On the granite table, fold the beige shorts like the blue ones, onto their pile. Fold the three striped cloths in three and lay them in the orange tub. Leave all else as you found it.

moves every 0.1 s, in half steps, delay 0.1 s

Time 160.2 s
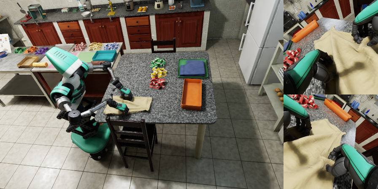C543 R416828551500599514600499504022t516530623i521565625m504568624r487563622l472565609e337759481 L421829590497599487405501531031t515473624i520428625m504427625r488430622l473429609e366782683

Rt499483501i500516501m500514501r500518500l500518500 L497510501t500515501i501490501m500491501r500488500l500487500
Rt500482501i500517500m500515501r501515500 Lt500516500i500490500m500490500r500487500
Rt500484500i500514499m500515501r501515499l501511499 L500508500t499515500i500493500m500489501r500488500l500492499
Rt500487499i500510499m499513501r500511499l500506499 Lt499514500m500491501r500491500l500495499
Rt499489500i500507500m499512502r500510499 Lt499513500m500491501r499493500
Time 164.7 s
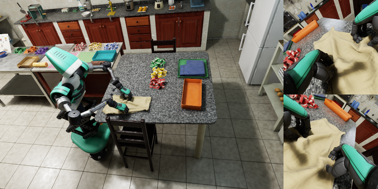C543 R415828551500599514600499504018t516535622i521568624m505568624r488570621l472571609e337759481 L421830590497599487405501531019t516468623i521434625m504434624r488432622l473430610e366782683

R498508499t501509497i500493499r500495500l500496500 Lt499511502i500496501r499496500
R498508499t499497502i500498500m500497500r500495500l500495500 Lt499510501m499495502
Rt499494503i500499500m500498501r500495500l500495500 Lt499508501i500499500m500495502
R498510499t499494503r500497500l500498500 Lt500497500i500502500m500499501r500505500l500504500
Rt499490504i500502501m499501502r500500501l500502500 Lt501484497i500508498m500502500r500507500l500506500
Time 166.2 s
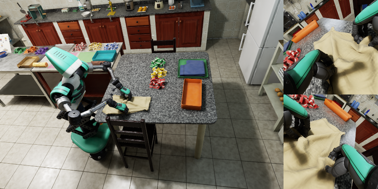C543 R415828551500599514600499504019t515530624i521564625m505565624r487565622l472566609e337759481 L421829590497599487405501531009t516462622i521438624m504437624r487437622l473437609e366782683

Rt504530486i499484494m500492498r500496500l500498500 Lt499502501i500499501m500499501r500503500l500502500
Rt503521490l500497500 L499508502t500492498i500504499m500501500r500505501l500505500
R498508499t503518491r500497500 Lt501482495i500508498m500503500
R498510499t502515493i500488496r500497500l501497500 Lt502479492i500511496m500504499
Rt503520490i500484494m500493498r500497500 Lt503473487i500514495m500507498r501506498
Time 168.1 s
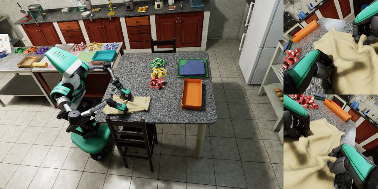C543 R415828551500599514600499504000t518544621i524559625m504560624r487555622l472557609e337759481 L421829590497599487405501531002t516457621i519439625m504440624r488445620l472442609e366782683

Lt502471483l500501500
hold
Rm500490496
R498510499 L500508500
R498506499 L499502502
R498500499 L499496502
R497490497r500499500 L499486502m500511496
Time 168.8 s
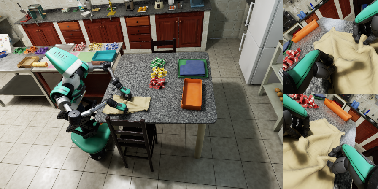C543 R415828551500599514600499504000t519544621i526559625m505559624r487554622l472556609e337759481 L421829591496599487405501531002t518457622i524440625m505440624r488445620l472443609e366782684

R497480497 L499474502t502470483
R499472497 L499468502
R501470498m500490496 L501468503i496521491l500501500
R501470498 L501468503
R501472498t502528485i494479492 L501470503
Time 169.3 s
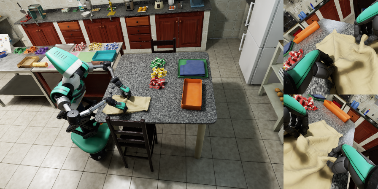C543 R415822550500599514600500504000t519544621i526559625m504559625r487553622l472556609e336757480 L421823591496599487405500530001t517457622i521439625m504441625r488445620l473444609e367780684

R498472499t502528484l500499500 L499470502
R499470497t502529484m500490496r500499500 L499470502
R499468497i496478490l500498500 L499468502
R501470498t503530483i497477490m501490496r500499500 L500468500
R500472500i496477490r500499500 L500470500
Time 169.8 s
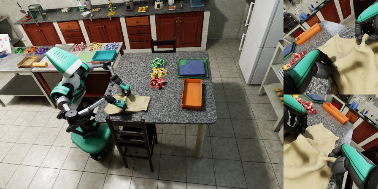C543 R415814550500599514600500504000t518544622i524559626m503558625r487553622l472554609e334755479 L421815591496599487405500531001t517457622i518439625m504442625r488445620l473444609e367777684

R500470500m501490495 L500470500
R498470499e498482499 L499470502
R499472497 L499470502e506484502
R501476498 L499476502
R500482500 L500482500
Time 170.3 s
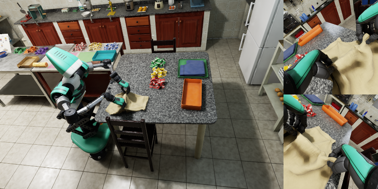C543 R415807550500599514600500504000t517544622i522559626m504557625r487552622l472554609e334751478 L421807592496599487405500530001t517456622i518439625m504442625r488446620l473444609e369774684

R500490500 L500490500
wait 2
L498500499
hold
R499494502 L498494499
R499486502 L500486500
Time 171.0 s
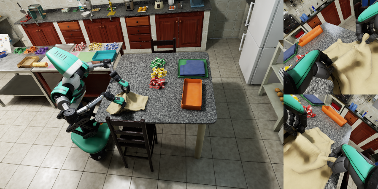C543 R415805550499599514600500504000t517544622i522559626m504557625r487552622l472554609e334751478 L421806592496599487405500530001t517456622i518439625m504442625r488446620l473444609e369773684

R500476500 L500476500
R498470499 L499470502
R498466499 L499464502
R500466500 L498464499
R500466500 L498466499
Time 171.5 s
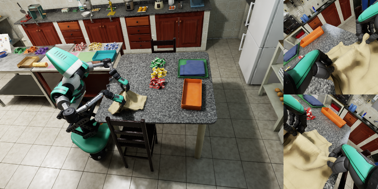C543 R415799550500599514600500504000t517544622i522559626m504557625r487552622l472554609e333749478 L421799592496599487405500530001t517456622i518439625m504442625r488446620l473444609e370771684

R500468500 L500468500
R500472500 L499470502
R498478499 L500478500
R498488499 L500488500
hold
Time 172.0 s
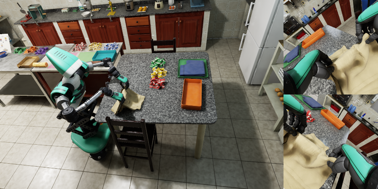C543 R415792550500599514600500504000t517544622i522559626m504557625r487552622l472554609e333747479 L421792592496599487405500530001t517456622i518439625m504442625r488446620l473444609e371768683

hold
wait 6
R497490501 L496488501
R496478501501500498500e494488498 L495478502498500499500
R493464502499500496500e491480497 L493466502499500497500
R491456501499500496500 L490458503499500496500
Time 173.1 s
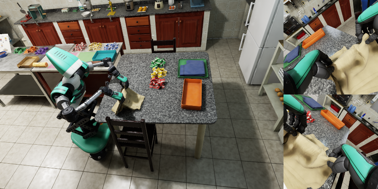C543 R415790550500599514600500504000t517544622i522559626m504557625r487552622l472554609e333746478 L421790592496599487405500531001t517456622i518439625m504442625r488446620l473444609e371768683

R489454500 L489452502499500496500e501476503
R489454500501500496500 L490452503499500496500
R491452501 L490452503497500497500
R491454501499500496500 L490454503497498497500
R492452499499502496500 L490452503499498496500
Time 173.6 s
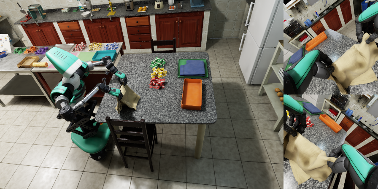C543 R413779550504599515600496504000t517544622i522559626m504557625r487552622l472554609e330742478 L419779592500599485405504531001t517456622i518439625m504442625r488446620l473444609e371763683

R491452501499502496500 L489452500499500496500
R489454500499500496500 L489452500
R491452501 L491452501499500497500
R491452501501500496500 L490452503499500496500
R491454501501500496500 L490452503498500495500
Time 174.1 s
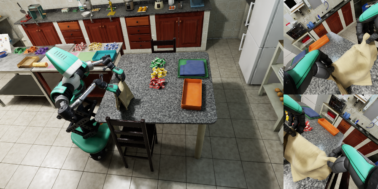C543 R411767550508599514600492503000t517544622i522559626m504557625r487552622l472554609e329739478 L417767593503599484405508530001t517456622i518439625m504442625r488446620l473444609e372758682

R489454500499500496500 L490454503498498495500
R489452500499502496500m501490495e491480501 L489454502
R491454501499502496500 L489452502499500497500e501474496
R491456501499500496500 L491454501499500497500e501474498
R493460502 L493460502499500496500
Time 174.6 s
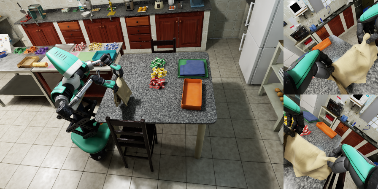C543 R409755550511598514599488502000t517544622i522559626m504557625r487552622l472554609e327734478 L415756593506598483405511529001t517456622i518439625m504442625r488446620l473444609e373754681

R494474500501500498500t503530483 L493474502
R497484501
R498494499 L498492499
Rr500499500 L498498499498500499500
hold
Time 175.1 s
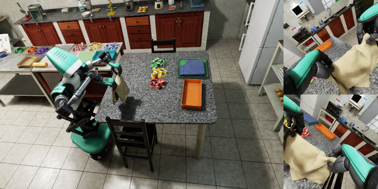C543 R408749550513598515599486502000t517544622i522559626m504557625r487552622l472554609e327733479 L414750593508598483405513529001t517456622i518439625m504442625r488446620l473444609e373750680

L499498502
hold
hold
hold
hold
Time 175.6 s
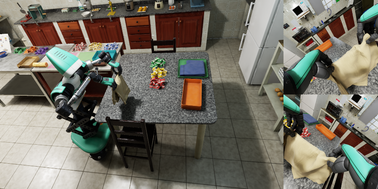C543 R408749550513598515599486502000t517544622i522559626m504557625r487551622l472554609e327733479 L414749593509598482405514529001t517456622i518439625m504442625r488446620l473444609e373751681

hold
hold
hold
hold
hold
